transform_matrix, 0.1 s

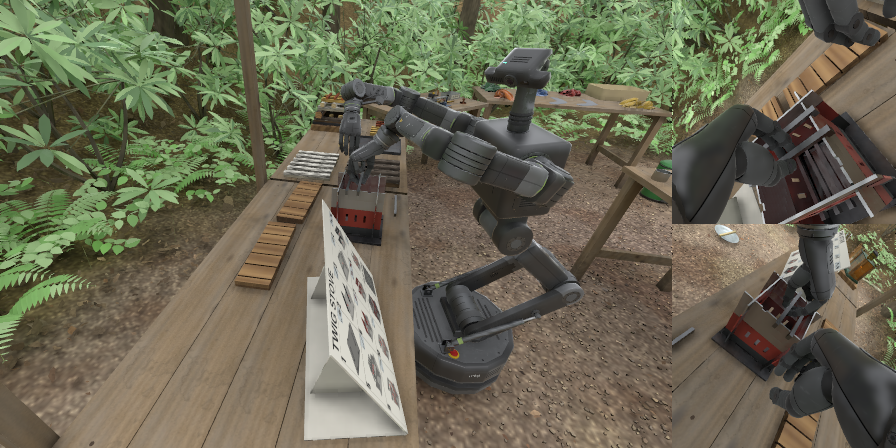R 538 -154 218, -1 0 -100, 8 100 0, 15, tips 15 32 125, 21 62 126, 5 61 125, -12 62 121, -28 64 109. L 526 24 190, 0 13 -99, -98 20 3, 4, tips 15 -38 125, 23 -57 125, 7 -57 126, -10 -43 56, -22 -41 51. Base. Camera 653 953 644, -4 -83 -56, -100 3 4
right matrix: -0.997 0.077 -0.006 0.538 0.077 0.997 -0.003 -0.154 0.006 -0.004 -1.000 0.218; gripper: 0.015; thumb: 0.015 0.032 0.125; index: 0.021 0.062 0.126; middle: 0.005 0.061 0.125; ring: -0.012 0.062 0.121; little: -0.028 0.064 0.109
left matrix: -0.203 -0.979 -0.004 0.526 -0.972 0.201 0.125 0.024 -0.122 0.029 -0.992 0.190; gripper: 0.004; thumb: 0.015 -0.038 0.125; index: 0.023 -0.057 0.125; middle: 0.007 -0.057 0.126; ring: -0.010 -0.043 0.056; little: -0.022 -0.041 0.051
base: 0.000 0.000 0.000

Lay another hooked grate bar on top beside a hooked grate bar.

right matrix: -0.997 0.077 -0.006 0.538 0.077 0.997 -0.004 -0.154 0.006 -0.005 -1.000 0.218; middle: 0.005 0.062 0.125
left matrix: -0.204 -0.979 -0.004 0.525 -0.971 0.201 0.126 0.024 -0.122 0.029 -0.992 0.189; gripper: 0.005; thumb: 0.015 -0.037 0.125; index: 0.023 -0.059 0.125; middle: 0.007 -0.059 0.126; ring: -0.011 -0.043 0.055; little: -0.021 -0.041 0.051
